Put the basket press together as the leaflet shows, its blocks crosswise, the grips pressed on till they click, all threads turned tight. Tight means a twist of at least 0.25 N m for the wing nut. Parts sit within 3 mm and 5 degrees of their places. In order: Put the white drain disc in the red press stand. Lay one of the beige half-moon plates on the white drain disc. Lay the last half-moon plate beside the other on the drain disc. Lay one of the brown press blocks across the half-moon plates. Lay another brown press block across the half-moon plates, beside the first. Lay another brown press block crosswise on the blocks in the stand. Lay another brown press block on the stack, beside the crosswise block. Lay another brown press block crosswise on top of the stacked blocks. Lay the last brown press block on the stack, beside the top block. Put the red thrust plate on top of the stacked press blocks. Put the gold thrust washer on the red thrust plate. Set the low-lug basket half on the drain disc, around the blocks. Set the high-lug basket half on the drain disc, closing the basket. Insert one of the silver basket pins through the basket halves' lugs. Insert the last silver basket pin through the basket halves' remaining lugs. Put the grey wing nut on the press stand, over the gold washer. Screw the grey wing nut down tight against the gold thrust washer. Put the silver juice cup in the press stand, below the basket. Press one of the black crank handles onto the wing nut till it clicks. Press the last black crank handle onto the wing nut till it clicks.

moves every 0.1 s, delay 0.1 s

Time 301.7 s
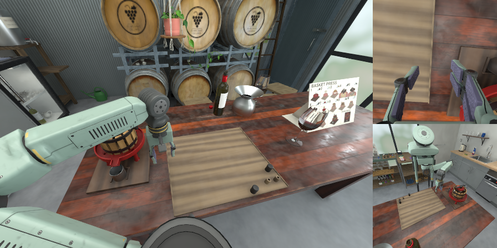C538 R479604330499600499404499471062e417546265 E500540

R564506502501497499500e522498556
R564505498500497500479e528495556
R563505494500497499500e531508557
R563505490500496499500e535508555
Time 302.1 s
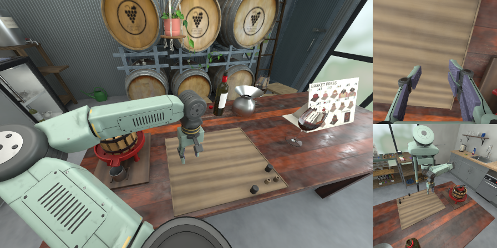C538 R506606331499600500406499466051e426545290 E500540

R562505486500496499500e541499549
R560505482500497499500e545504547
R558505479500497499500e547504542
R557505476500497499500e552501537
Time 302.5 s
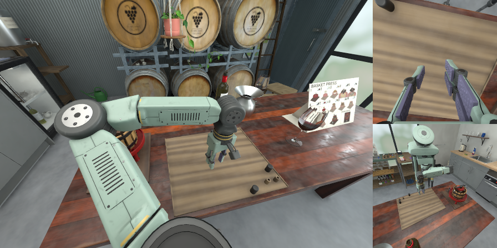C538 R533609325499600500408499461040e444547312 E500540

R556505471500497500500e556505536
R552505469500497499500e555505530
R544504472500497499500e549498520
R534503477500497499500
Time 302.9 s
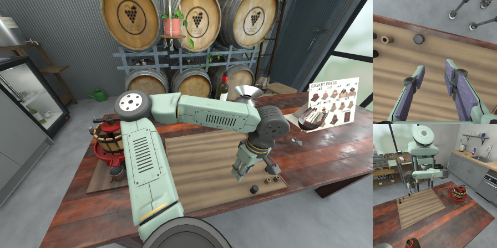C538 R556611314499600500410499457040e467548327 E500540

R523502484
R512501491
R505500497
R501500500
